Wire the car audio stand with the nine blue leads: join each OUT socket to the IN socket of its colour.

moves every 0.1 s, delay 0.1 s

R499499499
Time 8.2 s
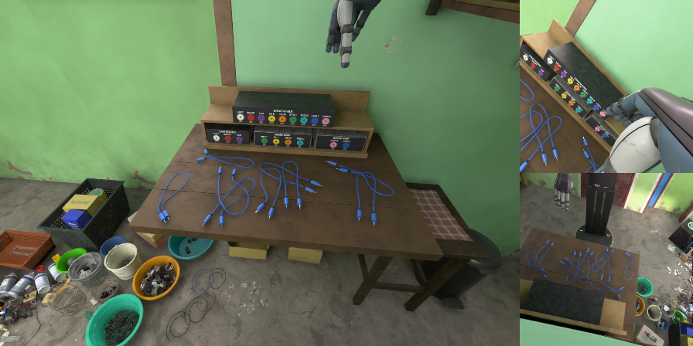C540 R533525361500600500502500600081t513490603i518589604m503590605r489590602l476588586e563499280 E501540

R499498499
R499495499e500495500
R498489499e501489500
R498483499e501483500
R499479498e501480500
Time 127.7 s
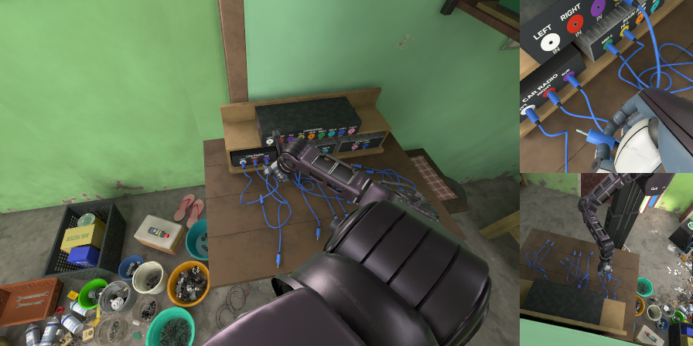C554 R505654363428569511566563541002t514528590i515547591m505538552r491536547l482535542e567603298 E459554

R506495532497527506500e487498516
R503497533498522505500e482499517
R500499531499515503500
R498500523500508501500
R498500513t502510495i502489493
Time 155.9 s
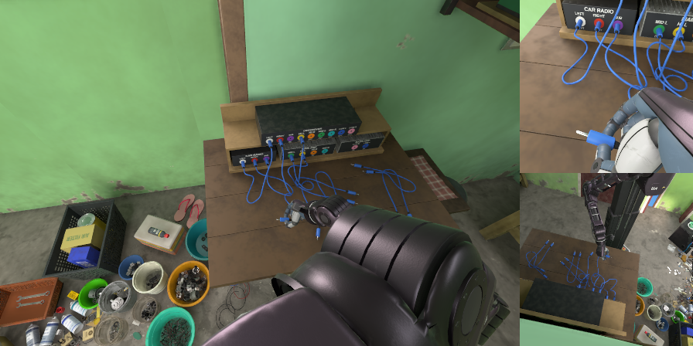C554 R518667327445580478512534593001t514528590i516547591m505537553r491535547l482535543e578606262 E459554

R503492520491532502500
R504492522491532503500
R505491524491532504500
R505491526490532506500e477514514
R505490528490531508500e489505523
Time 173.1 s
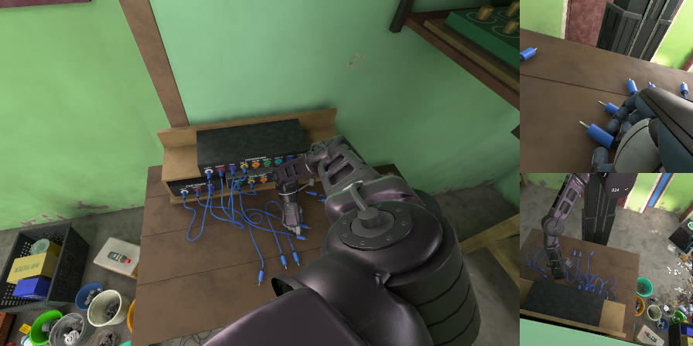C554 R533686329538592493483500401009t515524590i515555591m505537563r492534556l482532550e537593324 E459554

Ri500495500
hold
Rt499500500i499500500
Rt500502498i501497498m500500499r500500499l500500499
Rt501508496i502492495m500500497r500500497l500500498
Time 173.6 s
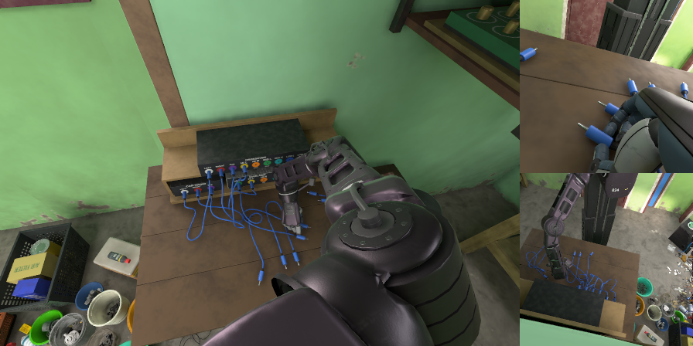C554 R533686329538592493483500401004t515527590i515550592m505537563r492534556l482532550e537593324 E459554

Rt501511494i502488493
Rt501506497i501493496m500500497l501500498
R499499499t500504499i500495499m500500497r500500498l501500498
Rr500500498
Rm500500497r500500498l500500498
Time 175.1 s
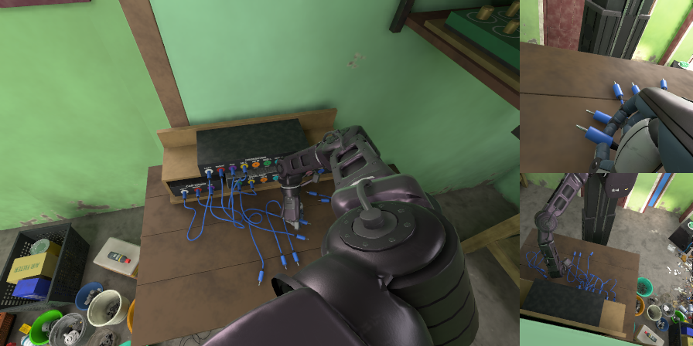C554 R532678330537592487459504409002t515528590i515548591m505538553r492534548l482534543e547585326 E459554

R492488504504534498500i501494497e520486500
R492490504503535497500i501495497e520488498
R492492504503534497500r500501500e519489497
R493493504503534497500
R493494504502534496500
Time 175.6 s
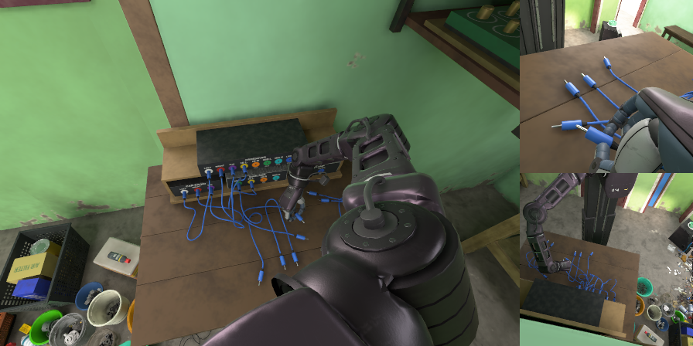C554 R528673332530591473416512448002t515528590i515548591m505538553r491535547l482535543e557578325 E459554

R493494504502534496500
R493495505501534496500
R493495504501534496500
R493496504500534495500
R493496504500535495500i501494497
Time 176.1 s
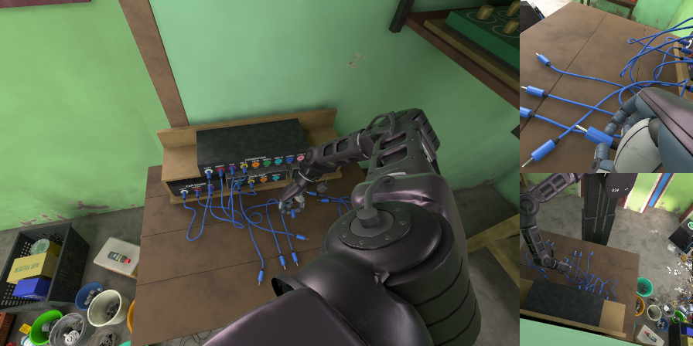C554 R524671334518590461402519499002t515528590i515548591m505538553r491536547l482535543e563575323 E459554

R493496504499535496500t501507497i501493496
R493496503498534496500t501508497i502492496e507489499
R493497503498534496500t501510496i502491495e503489502
R493498504498534496500t501511495i502490494
R494498504497533497500t502512495i502488493
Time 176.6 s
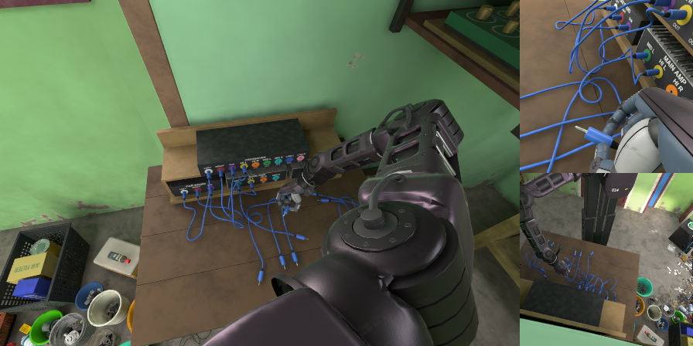C554 R520669337497588453424528559002t514529589i517548591m505538553r491536547l482535543e568568322 E459554

R493498503497532497500
R492498502497529498500t502509496i502490494
R493498503497527498500t501505498i501494497r500501499
R495499502496528498500
R497501502496530499500
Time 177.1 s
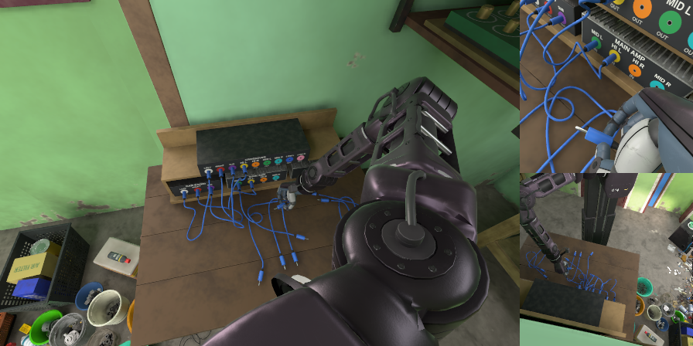C554 R516668339475586456465534587002t514528590i515548591m505538553r492536547l482535543e561562328 E459554

R499502500497522500500t502506498
R499501499499511500500
hold
hold
R498499500495500503500
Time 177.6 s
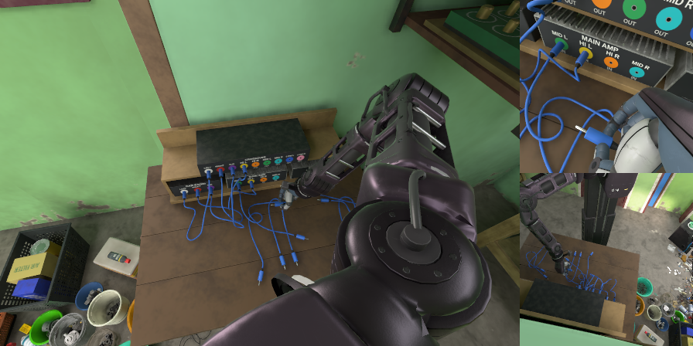C554 R515669340465585461489537592002t515528590i515548591m505538553r492537547l482535543e560562329 E459554

R497497501490501506500
R497496502486503507500
R495495502484505506500
R495496501484505504500e501505498
R495497501487504502500
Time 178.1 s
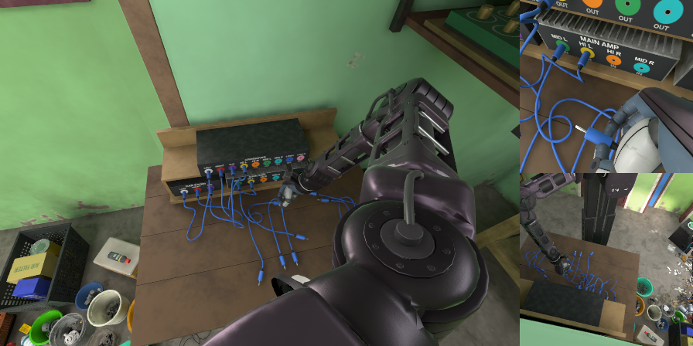C554 R513667340455572447488555583002t515528590i515548591m505538553r492537547l482535543e562564327 E459554

R498498500493503500500
hold
hold
hold
hold
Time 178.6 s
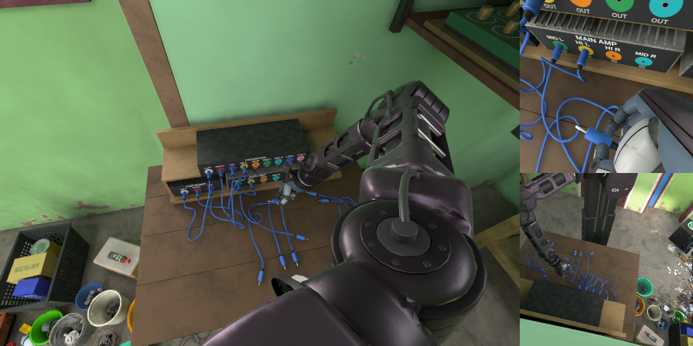C554 R513666340452566442491562578002t515528590i515548591m505538553r492537547l482535543e561565327 E459554

R499500499e506505496
Re510507493
R500499499500500500500
Re510506492
hold
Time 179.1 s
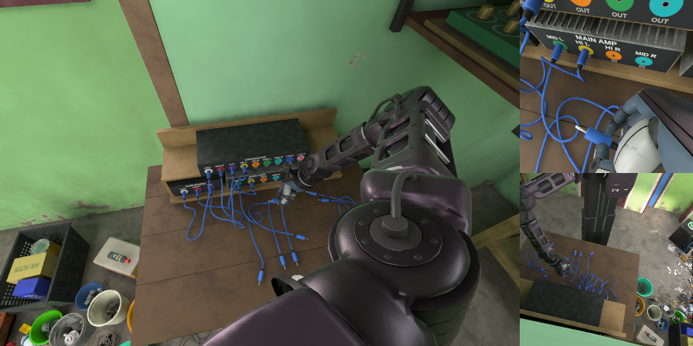C554 R512666340452566442490562578002t515528590i515548591m505538553r492537547l482535543e565567325 E459554

R500500499e510508491
Re509509491
Re510509490
Re509507491
R499499499e508509491
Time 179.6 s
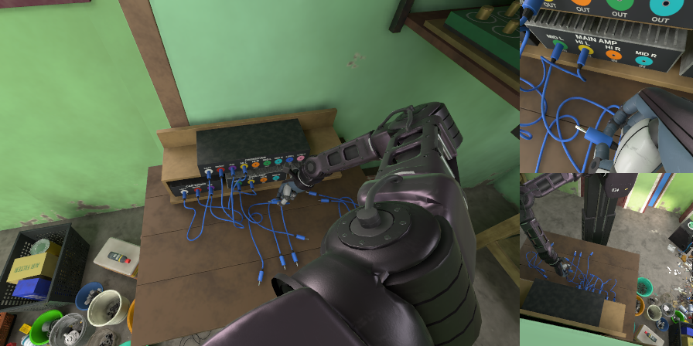C554 R513667340452566442491562578002t515528590i515548591m505538553r492537547l482535543e569571321 E459554

Re508508491
Re507510491
Re507511490
Re507512489
Re506513488
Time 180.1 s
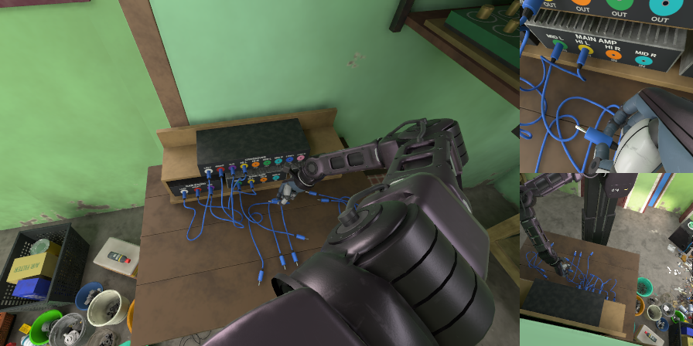C554 R513666340453566442491562578002t515528590i515548591m505538553r492537547l482535543e572575317 E459554

Re506514487
Re506515486
Re505517485
Re504520483
Re503518484
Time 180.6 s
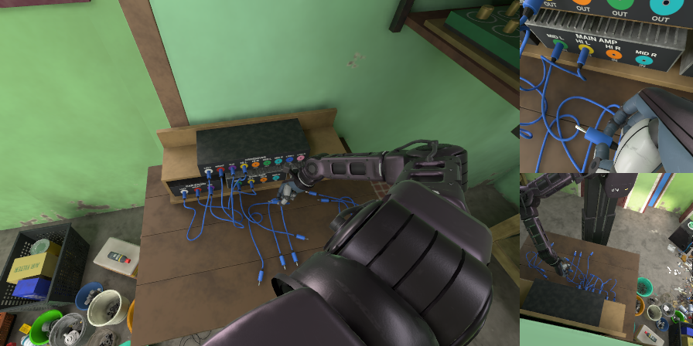C554 R513666340452566442490562578002t515528590i515548591m505538553r492537547l482535543e575584308 E459554

hold
hold
hold
R498499500500505500500
R498499500500511499500
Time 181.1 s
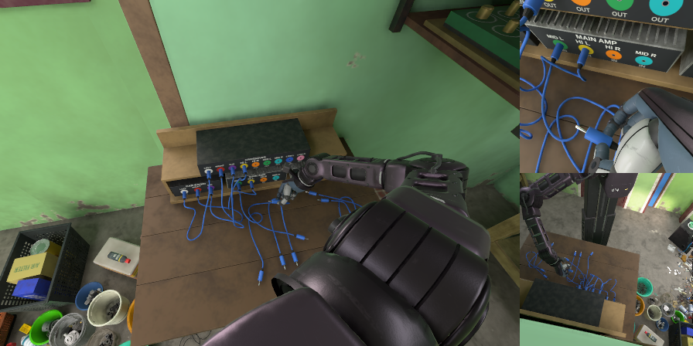C554 R513666340451566443492562578002t515528590i515548591m505538553r492537547l482535543e576586306 E459554

R497500500501518498500
R496501500501523498500
R495501500501528497500
R494501500500531497500
R493501501500533497500
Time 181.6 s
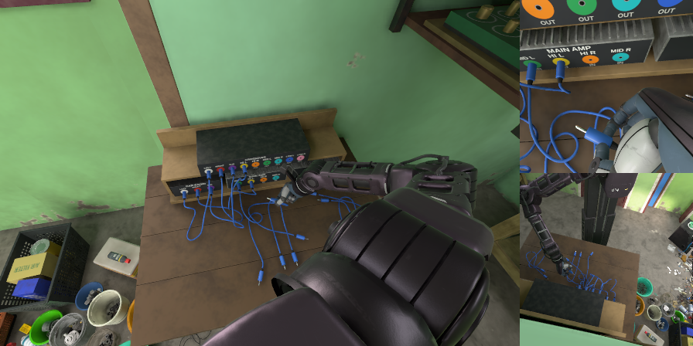C554 R511667341437569464523561576002t515528590i515548591m505538553r492537547l482535543e578586304 E459554

R493501501500534497500
R494502501499534496500
R493502502499534496500t501508497i502492496
R492503502499533497500t501510496i502491495
R492504502499534497500t501511496i502490494
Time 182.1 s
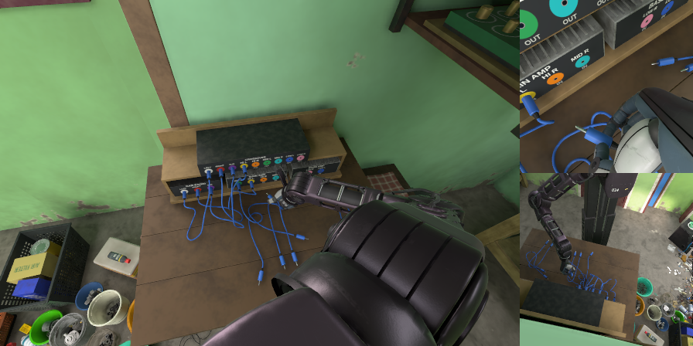C554 R508668344431573503564559549002t515528590i516548591m505538553r492537547l482535543e575599294 E459554

R492506504498533497500t501512495i501488493
R491509508497531498500t502513494i501487492
R490515519498522499500t502510495i500489493
R490518529499512499500t503506497i500492495
R493514530t502506498i499493496
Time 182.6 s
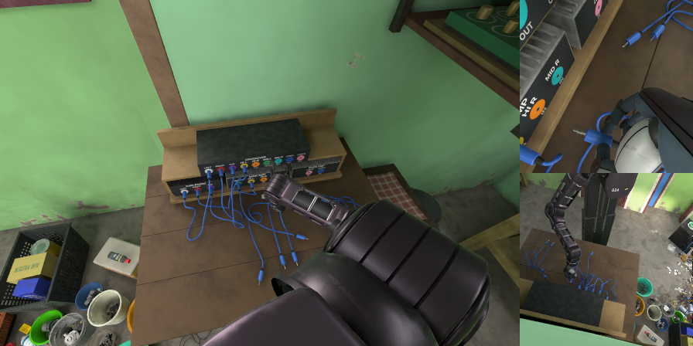C554 R504674352443575532581558509001t514529590i518548591m505538553r492537547l482535543e557614290 E459554

R495506524t502507497i499492495
R497502513t502509496i501491495
Rt500507497i501494497
hold
R500499499
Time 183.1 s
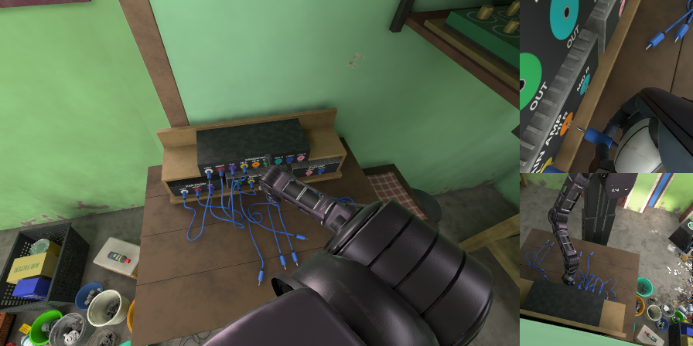C554 R503676359443576532581557509002t515528590i515548592m505538553r492537547l482535543e552615294 E459554

hold
hold
hold
hold
hold
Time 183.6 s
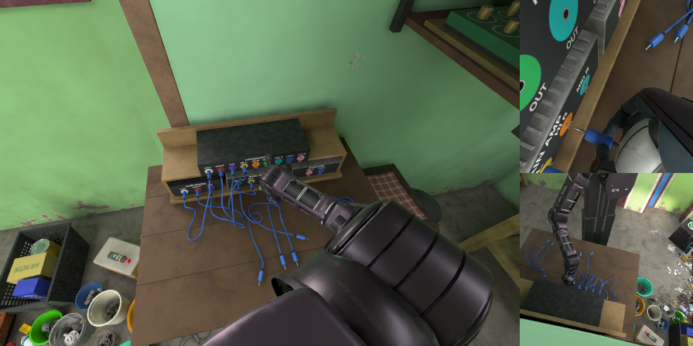C554 R503676359443576532581557509002t514528590i515548592m505538553r492537547l482535543e552615294 E459554

R499501502502500500500
R498503505504500500500
R498503506504500501500
R498500505e499498504
R499498503
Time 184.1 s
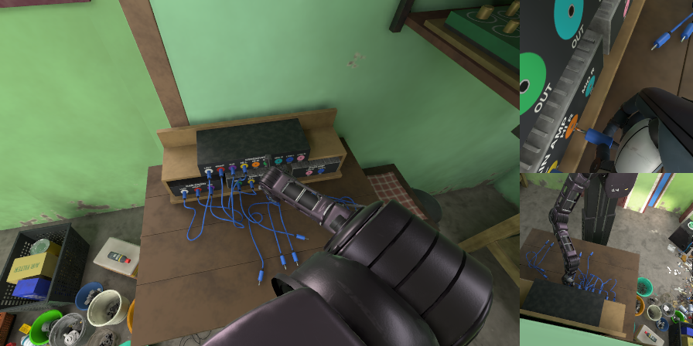C554 R502677361442574535581558511002t514528590i515548592m505538553r492537547l482535543e551615293 E459554

R499497501
R499497500
R499497501
R499498502
R499500502
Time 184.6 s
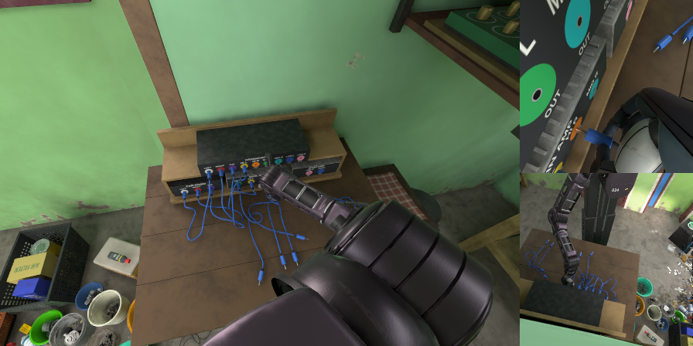C554 R502676362442574536581558512002t514528590i515548592m505538553r492537547l482535543e552614295 E459554

R499500501
hold
Ri501493497
hold
Rt502508496i502492496
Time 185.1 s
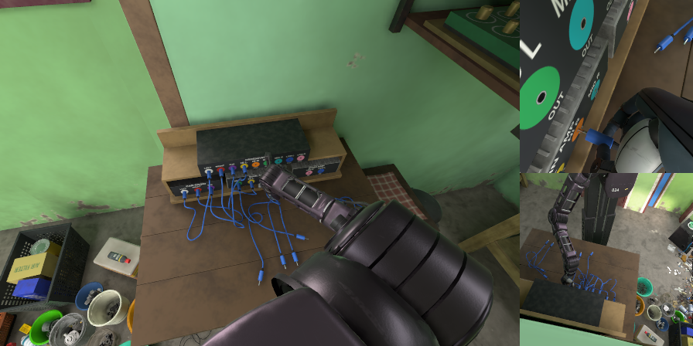C554 R502676362442574536581558512002t514528590i515548592m505538553r492537547l482535543e551614295 E459554

R499500501502502500500t502513493i502487492m500500501r500499501
R498499502505504500500t503519489i504482488
R497499502508506501500t504522486i504479484
R497498503510507501500t505523484i504477481e492510485
R498498505508506501500t505523484m500500499r500501499e489511486
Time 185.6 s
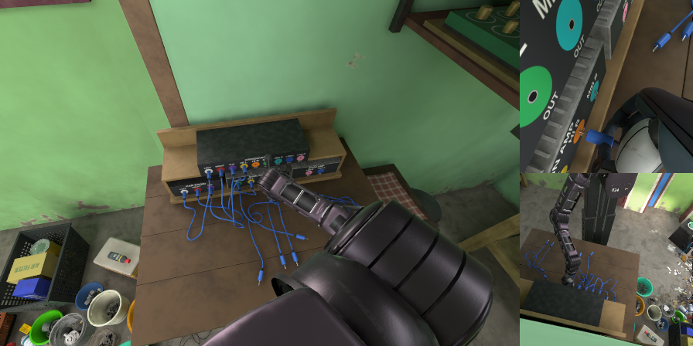C554 R502676363445569546581557511001t513530590i515548592m505538553r492536548l482535543e550617291 E459554

R497498509e487508494
R496497513t505523484e488503502
R496497514e488502504
R496497513
hold
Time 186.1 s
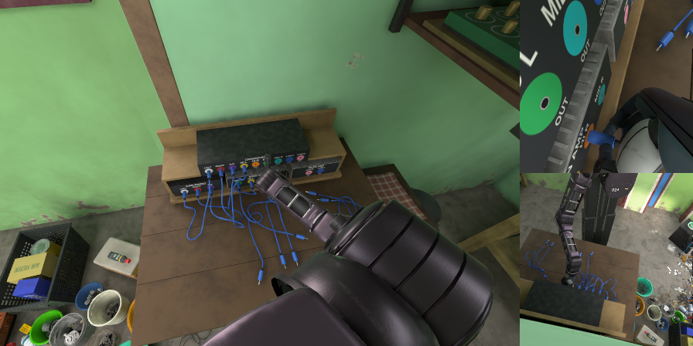C554 R501676367446568550581557510000t512530589i515548592m505538552r492536547l482535543e545619290 E459554

R498498506
R499499501
R500499498
hold
hold
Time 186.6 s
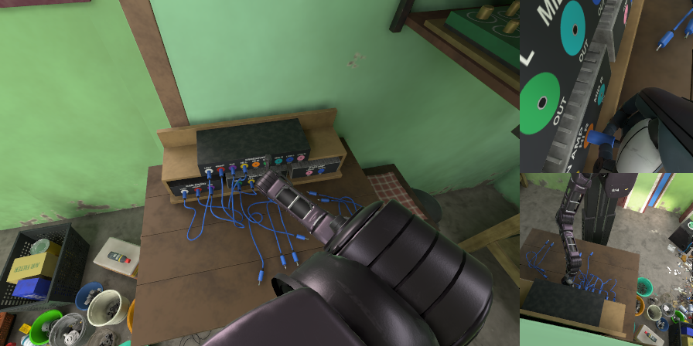C554 R502676365446567550581558510000t512530590i515548592m505538552r492536547l482535543e546620288 E459554

Rt506523484
Rt505517489i504482487m500500502r500499501l500500501
Rt503504497i501496496m500500505r500498505l500499502
Rt502495501i499506500m500499508r500497506l501498506
Rt501493501i499508500m500499507r500499506l500498504
Rt501493501i499507500l500499503
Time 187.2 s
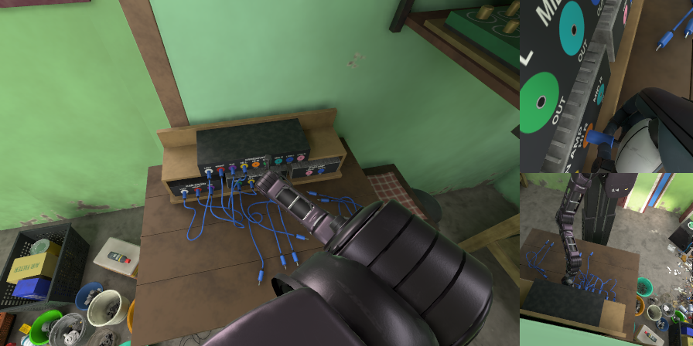C554 R502675365446567550581557511004t514528590i515552592m505537559r492534552l482533547e546620288 E459554

Rt500496500r500500502l500500503
Rt500499500i500501500m500500502r500500502l500500502
Ri500499500r500500502
Rr499500502
Rm500501502
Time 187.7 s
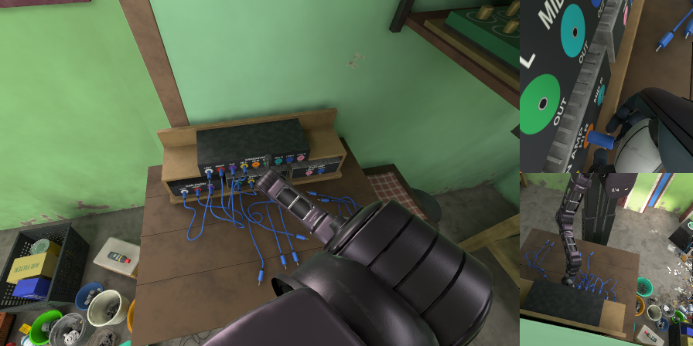C554 R502675365446567550581557511011t514523591i514556592m505536562r492534555l482533550e546619288 E459554

hold
R500499498r500500501
R505491491500499500500
R511482482500496500500
R518476473500489500500m500500499r500500499
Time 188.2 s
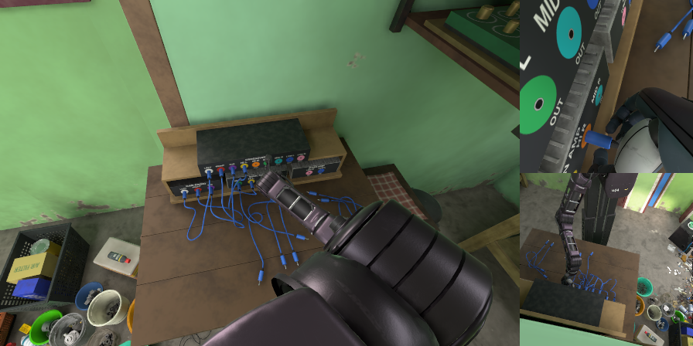C554 R503673363445567550581557511011t514523591i514556592m505537564r491534557l482533550e551619285 E459554

R524474469500482501500
R530471476500475502500e564463495
R534468487499470502500e567447508
R536468497498467502500e561434519
R536469501498467502500e551426524
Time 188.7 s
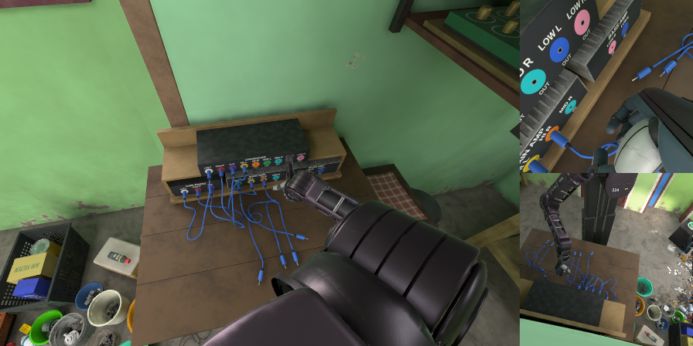C554 R517659352430567524570559541011t514523591i514556592m505537563r491533556l482533550e580599285 E459554

R536471503499467501500e539423526
R537475503501468499500e525435519
R540485504506469496500e515464501
R543497503511472494500e509495483
R545512500516476492500e504521468
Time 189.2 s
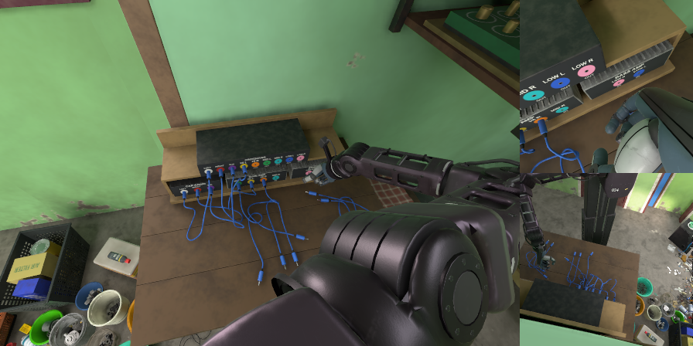C554 R537648352429569486539555574011t514523591i514556592m505537563r491533556l482533550e593575288 E459554

R544524498520481491500e499531465
R541534497523485492500e495532468
R538540497524489493500
R533542499523492494500
R529541499520493494500
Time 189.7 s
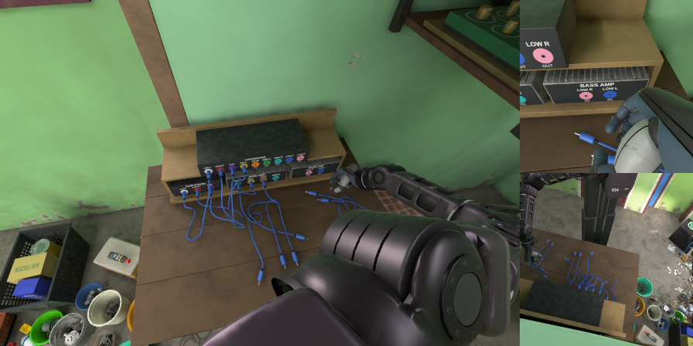C554 R559663352442581495520520596011t514523591i514556592m505537563r491533556l482533550e588592273 E459554

R519536498515495496500
R510531498510496497500
R503518499505498498500
hold
hold
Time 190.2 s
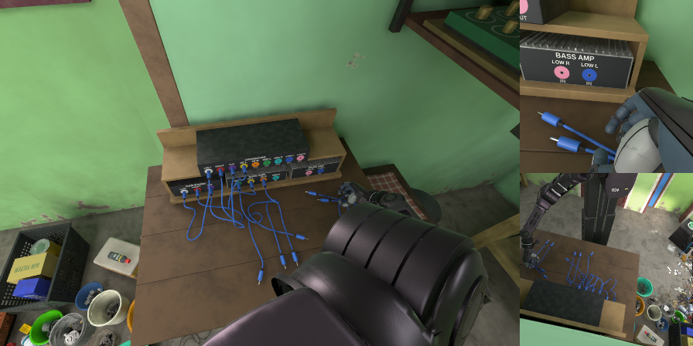C554 R567677352445583508515500599011t514523591i514556592m505537563r491533556l482533550e576607270 E459554

hold
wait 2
R498499500
hold
R498499500
hold
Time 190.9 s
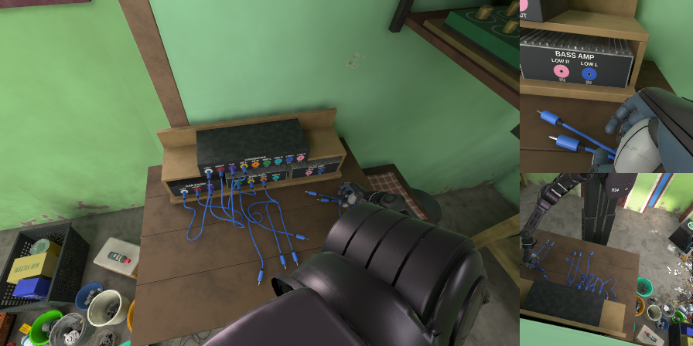C554 R567677352446584508515500599011t514523591i514556592m505537563r491533556l482533550e576607270 E459554

hold
hold
R489501502499498495500
R479502503499496491500
R474505504499496489500
R476508503499496490500
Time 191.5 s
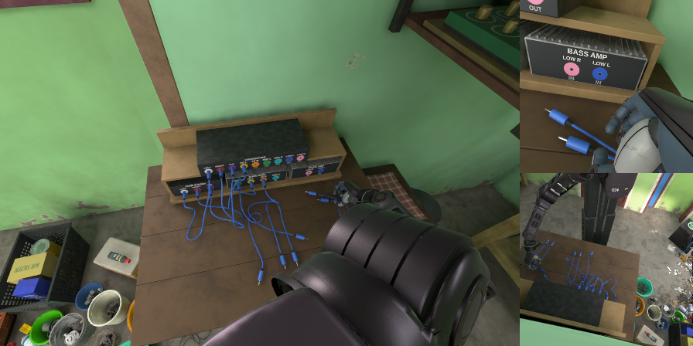C554 R561679353454589505511500599011t514523591i514556592m505537563r491533556l482533550e579604272 E459554

R484511502500497493500
R492514501
R497514500
R498511499
hold
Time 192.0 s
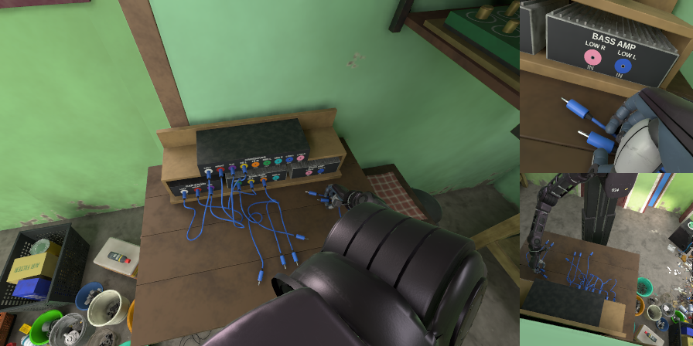C554 R557685353460591504508499600011t514523591i514556591m505537563r491533556l482533550e575607274 E459554

R499502499
hold
hold
Rt500505500i500496501
hold
Ri500496501
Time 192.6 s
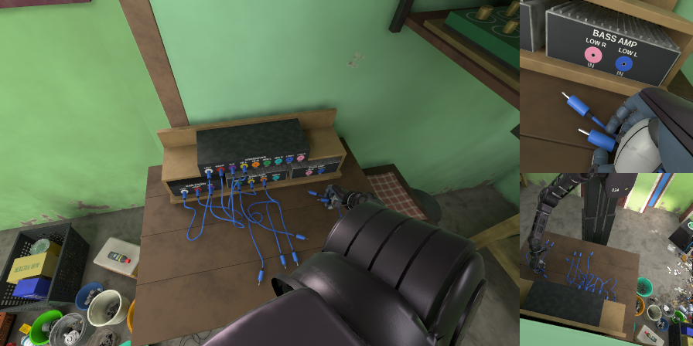C554 R558685354460591504508499600008t514525591i515554591m505537562r491533556l482533550e575607275 E459554

Ri500501500
Rt500501500
Rt500501500
Rt500498499i500498500
Rt501503497i501493498m500500498r500501498l501500499
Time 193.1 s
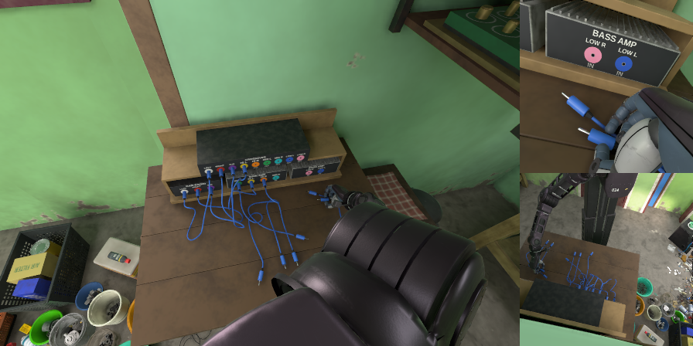C554 R558685354460591504508499600005t514528591i515555591m505537562r491533556l482533550e575607275 E459554

Rt500503500i500496501m500499500r501500500l501500500
Ri499502501
Rt500499501i500500501m500500501r500500501
Rt501504497i501494498m500500498r500500498l500500499
Rt501509494i502489495m500500497l500500498
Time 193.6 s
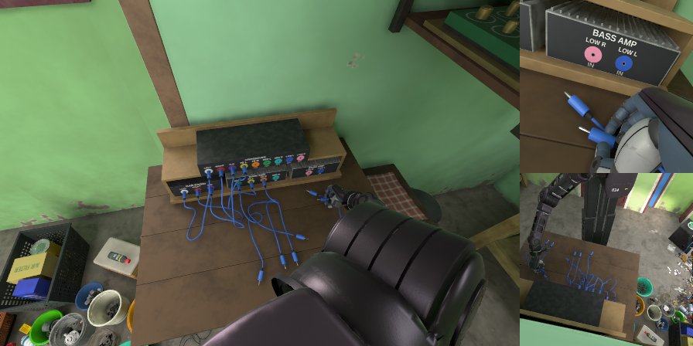C554 R558686353460591504508499600002t515530590i515553591m505536562r492534556l483533550e575607275 E459554

Rt501511494i502488494r500500497
Rm500500497l500500498
Ri502489495r500500498l501500498
Rm500500497r500500498
Rt501511494i502488494m500500497r500500498l500500498
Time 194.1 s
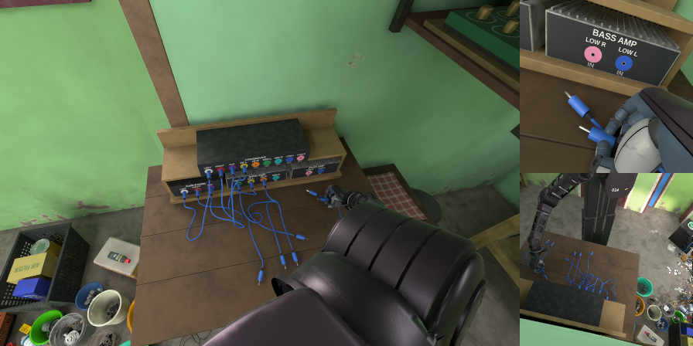C554 R558686354460591504508499600000t515531589i515551590m506536557r492534552l483533547e575607275 E459554

hold
Rm500500497r500500498l500500498
hold
hold
R500500498m500501499r500501498l500501499
R507497498
